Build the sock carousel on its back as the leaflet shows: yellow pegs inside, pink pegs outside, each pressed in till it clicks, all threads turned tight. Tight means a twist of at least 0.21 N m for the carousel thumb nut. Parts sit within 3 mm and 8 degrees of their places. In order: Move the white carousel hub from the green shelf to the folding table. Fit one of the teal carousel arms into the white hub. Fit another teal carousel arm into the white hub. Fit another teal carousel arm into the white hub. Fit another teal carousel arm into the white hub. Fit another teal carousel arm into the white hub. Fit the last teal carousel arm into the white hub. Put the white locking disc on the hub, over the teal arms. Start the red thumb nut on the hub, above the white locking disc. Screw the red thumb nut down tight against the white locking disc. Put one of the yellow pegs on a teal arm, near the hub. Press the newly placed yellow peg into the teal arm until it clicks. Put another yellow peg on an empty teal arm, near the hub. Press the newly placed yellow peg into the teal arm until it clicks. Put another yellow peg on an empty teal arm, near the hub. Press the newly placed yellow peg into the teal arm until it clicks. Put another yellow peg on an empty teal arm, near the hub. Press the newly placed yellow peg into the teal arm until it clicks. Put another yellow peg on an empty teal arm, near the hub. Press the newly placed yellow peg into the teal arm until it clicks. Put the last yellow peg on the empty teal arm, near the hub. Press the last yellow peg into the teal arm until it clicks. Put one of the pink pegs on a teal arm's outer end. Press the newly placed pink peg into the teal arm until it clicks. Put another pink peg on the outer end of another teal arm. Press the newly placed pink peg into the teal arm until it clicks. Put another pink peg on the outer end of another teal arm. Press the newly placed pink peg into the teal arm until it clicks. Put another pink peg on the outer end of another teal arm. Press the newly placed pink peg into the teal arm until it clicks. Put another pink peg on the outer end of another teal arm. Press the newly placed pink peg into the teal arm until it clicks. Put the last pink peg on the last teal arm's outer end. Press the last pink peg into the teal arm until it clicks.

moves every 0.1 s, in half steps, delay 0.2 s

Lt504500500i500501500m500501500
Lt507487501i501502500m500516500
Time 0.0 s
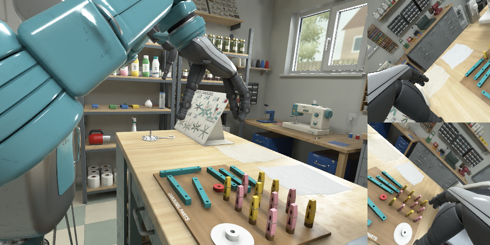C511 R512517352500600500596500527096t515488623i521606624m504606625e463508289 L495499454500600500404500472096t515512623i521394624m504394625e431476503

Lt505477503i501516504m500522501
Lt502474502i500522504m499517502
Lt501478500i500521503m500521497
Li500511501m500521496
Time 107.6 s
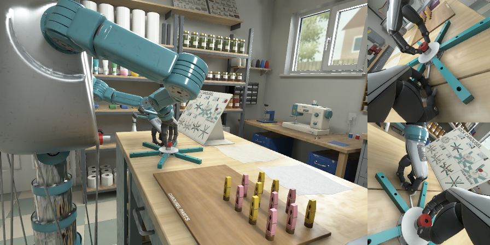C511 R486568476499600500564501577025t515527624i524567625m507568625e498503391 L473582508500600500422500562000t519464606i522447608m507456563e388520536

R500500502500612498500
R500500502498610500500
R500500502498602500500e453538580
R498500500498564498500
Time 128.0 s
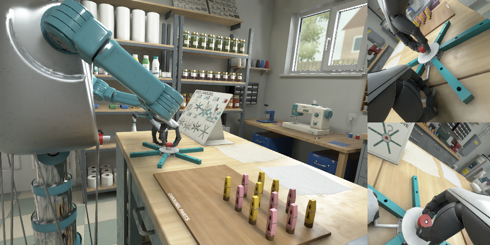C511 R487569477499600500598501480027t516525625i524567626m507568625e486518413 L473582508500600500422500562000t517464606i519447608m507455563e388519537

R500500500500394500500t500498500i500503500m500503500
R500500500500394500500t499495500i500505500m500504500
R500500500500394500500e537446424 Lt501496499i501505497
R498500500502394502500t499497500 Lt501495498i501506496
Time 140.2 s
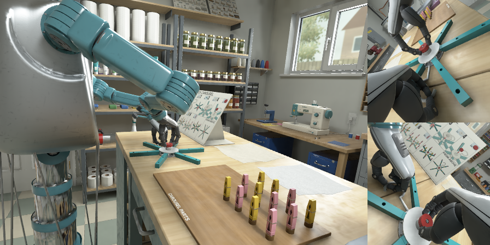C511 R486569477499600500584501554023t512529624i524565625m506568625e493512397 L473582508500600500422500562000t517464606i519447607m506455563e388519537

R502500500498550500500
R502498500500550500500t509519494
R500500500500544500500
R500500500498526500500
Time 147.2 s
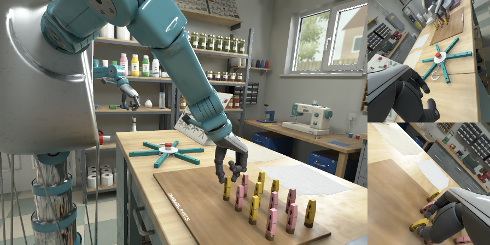C511 R531563384497600499592503539008t515529624i516561626m506543574e474469331 L434543523500600500407500538007t517469607i518438608m506456574e345498557

Ri500494500
Rt500499500
R500500500498502500500t500505498i501493497m500500499
R500500500t501513496i502488494m500500497
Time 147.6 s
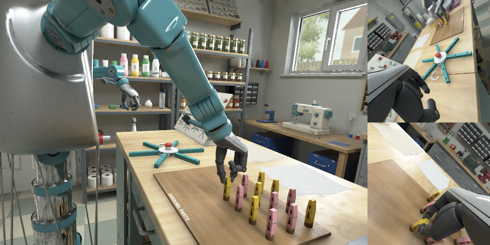C511 R531563384497600499591503540003t515532624i516557626m506543574e474469331 L434543523500600500407500538007t517469607i518438608m506456574e345498557

R500492500t502519494i503485493
R500478500m500500497
R500448500m500500497
R498422504t502516495m500500497
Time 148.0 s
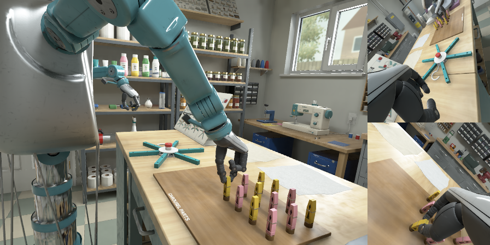C511 R531562383497600498592504539001t515533624i517555625m506544572e474468330 L434543523500600500407500538007t517469607i518438608m506456574e345498557

R486416522500498500500m500500497
R472426548502496500500e482484490
R457454576502492500500m500500497
R445482598500490498500
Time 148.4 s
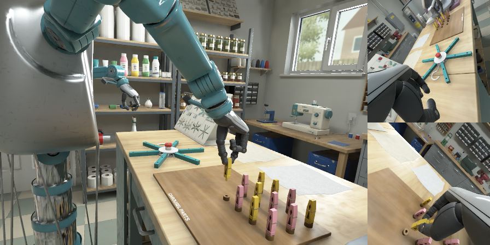C511 R529546387497600498592503540001t515534624i517555625m506544568e469461328 L434543523500600500407500538007t517469607i518438608m506456574e345498557

R439498608500490498500m500500497
R439500612502488498500
R439500610502488500500m500501498
R439500610502488500500
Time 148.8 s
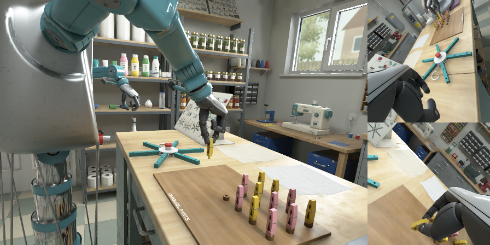C511 R517542408498600499588502547001t515534624i517555625m506544565e476470332 L434543523500600500407500538007t517469607i518438608m506456574e345498557

R439500610502488498500
R437502610502490498500
R437500610500490498500
R437500610500488498500e547576620
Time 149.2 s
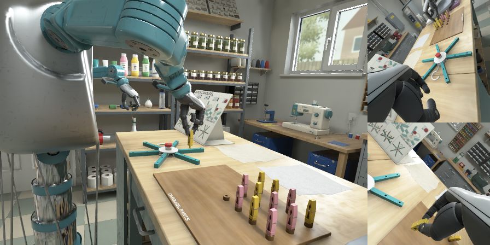C511 R504542432499600500584500554001t515534624i517555625m506545564e489487348 L434543523500600500407500538007t517469607i518438608m506456574e345498557

R437500610502488498500e537564628
R439500610502488498500e523556634
R437500610502488500500e509548636
R437500610502490500500e497538634
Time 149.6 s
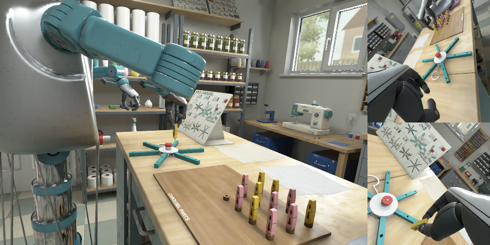C511 R490542456501600501579499561001t515534624i517555625m506545564e497502375 L434543523500600500407500538007t517469607i518438608m506456574e345498557

R437500610502490498500e487528630
R437504606502488498500e479520622
R447514592502490498500
R459528574502492500500t503516495m500500499
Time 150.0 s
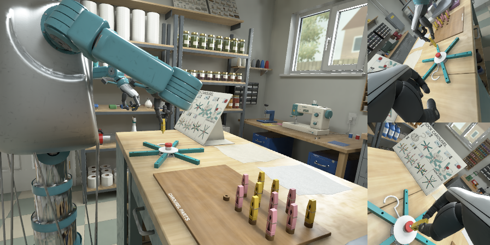C511 R477542480502600502574498567001t515534624i517555625m506545564e495509403 L434543523500600500407500538007t517469607i518438608m506456574e345498557

R474544544502494500500
R490556516
R498560502
R500556498
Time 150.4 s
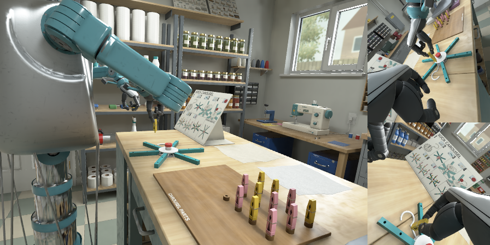C511 R469550493502600502571497571001t516534624i517555625m506545563e489514413 L434543523500600500407500538007t517469607i518438608m506456574e345498557

R500534498
hold
R502500500
hold
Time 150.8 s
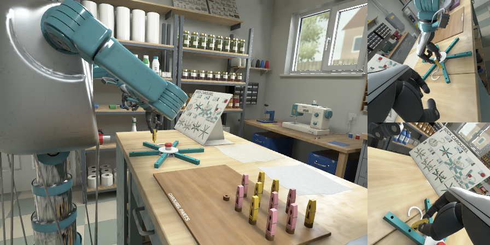C511 R469559493502600502571497571001t516534624i517555625m506545563e488517411 L434543523500600500407500538007t517469607i518438608m506456574e345498557

hold
hold
R500506502494500502500e502492508
R500512502490498504500
R500512502
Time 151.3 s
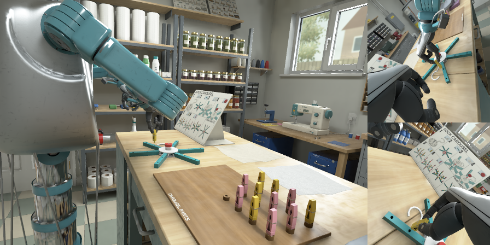C511 R469559493502600501571498571001t516534624i517555625m506545563e488516411 L434543523500600500407500538007t517469607i518438608m506456574e345498557

R500512500
R500514500
R500514500
R500516500498500500500
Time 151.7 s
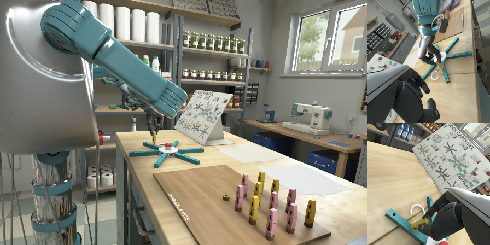C511 R469562493500600498570501572001t516534624i517555625m506545563e487516412 L434543523500600500407500538007t517469607i518438608m506456574e345498557

R500516498
R500514498
hold
Rt504516494i502485494
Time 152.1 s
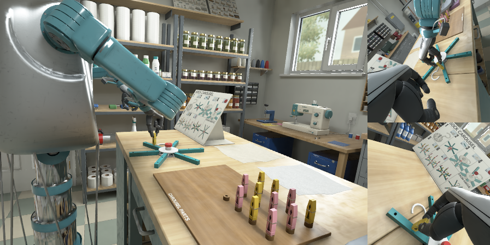C511 R469563493501600498570501572001t516534624i517555625m506545563e487517412 L434543523500600500407500538007t517469607i518438608m506456574e345498557

hold
hold
R500514498
R500516498
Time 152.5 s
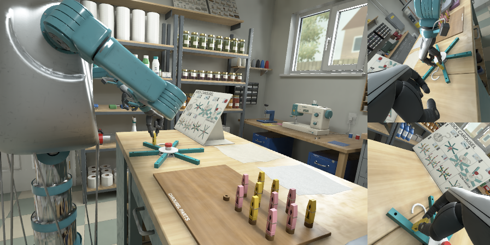C511 R469564493500600498570501572001t517534624i517555625m506545563e487517412 L434543523500600500407500538007t517469607i518438608m506456574e345498557

R500518496
R500520494
R502516496t501515495
hold
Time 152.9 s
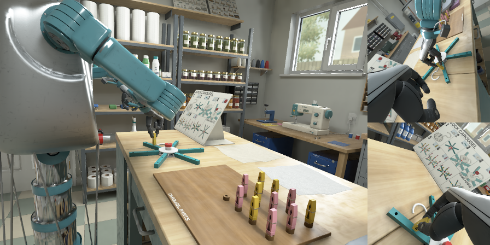C511 R469566493501600498570501572001t518534623i517555625m506545563e486518412 L434543523500600500407500538007t517469607i518438608m506456574e345498557

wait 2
R500504498t500511497i502488496
R500502498500498500500t500504499i501496499
Rt500499500i500501500
Rt500499500
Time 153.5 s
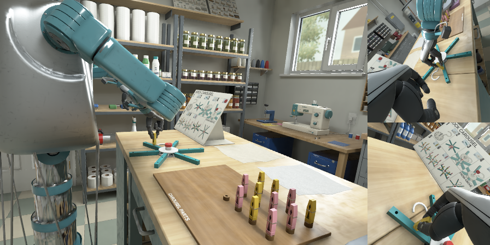C511 R469566493501600498570501572001t518534624i517556626m506545563e487518411 L434543523500600500407500538007t517469607i518438608m506456574e345498557

Rt500498500i499502500
R498498500500502500500t500498500i499502500
R498476500500502504500t499494500i499507500m500500502
R496456498500500506500t498494500i499508499
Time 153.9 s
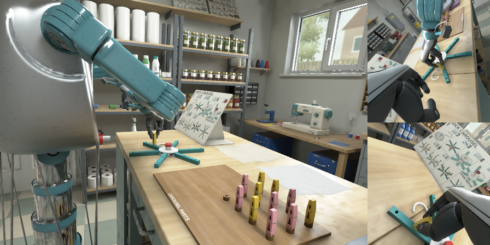C511 R469566493501600498569501572004t518532624i517558626m506545563e486518411 L434543523500600500407500538007t517469607i518438608m506456574e345498557

R494458494498500504500t498496501i499507500m500499507
R490472490t498500501m500499504
R486488488m500499507e506494498
R488500486t499501500m500500505
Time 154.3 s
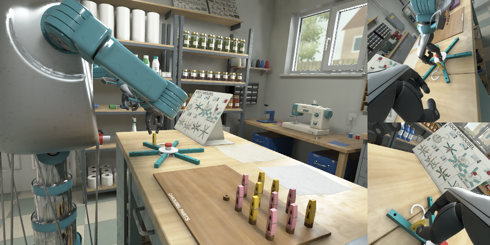C511 R468558492498600497570504572014t517526624i515566625m506544567e488516412 L434543523500600500407500538007t517469607i518438608m506456574e345498557

R492506490m500500505
R496512496
R500514500
R500516500
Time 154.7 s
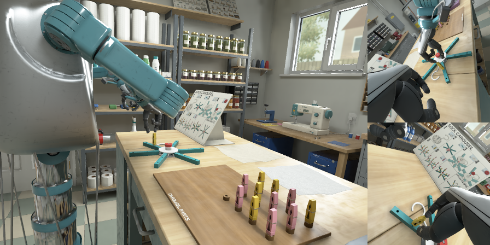C511 R466558490498600497570504571013t516527625i515567626m506543573e488516411 L434543523500600500407500538007t517469607i518438608m506456574e345498557

R498520498
R498524496
R500520498
hold
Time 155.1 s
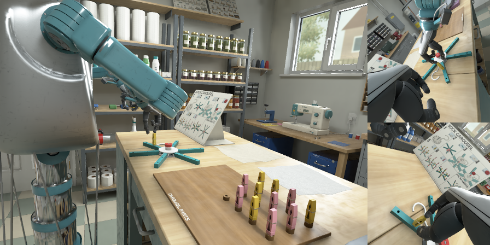C511 R465560490498600498570503572012t516527625i516565625m506543574e488517411 L434543523500600500407500538007t517469607i518438608m506456574e345498557

Ri499503501
hold
R500514494i499504501
R500504494
R506490490i499504501
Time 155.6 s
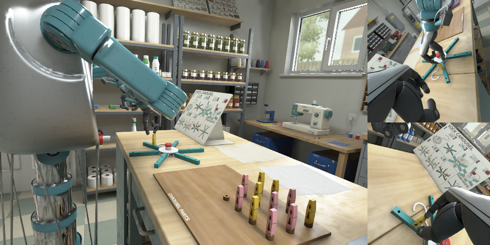C511 R466560491498600499570502572011t516527625i515564625m506543574e488517411 L434543523500600500407500538007t517469607i518438608m506456574e345498557

R528476470498504502500
R554466446500508500500i500500499
R573476423500510500500i500499500e535468412
R583492413500510500500i500498500e531464394
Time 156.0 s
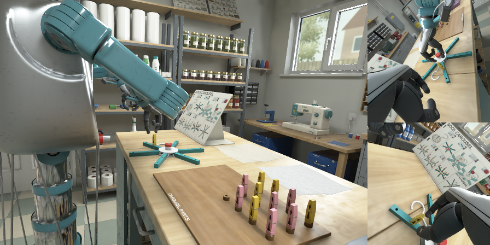C511 R469556486498600498571503570013t516527625i515568626m506543574e491514404 L434543523500600500407500538007t517469607i518438608m506456574e345498557

R587502411500510500500i500499500
R587504409498510502500
R587502409498512500500
R587502409500512500500
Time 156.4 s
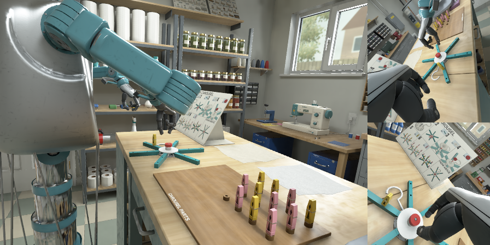C511 R488555467497600498576503565013t516527625i515567626m506543574e496507380 L434543523500600500407500538007t517469607i518438608m506456574e345498557

R587504409500510500500
R587502409500510500500e483446414
R587502409500512500500e481444424
R587502409500512500500
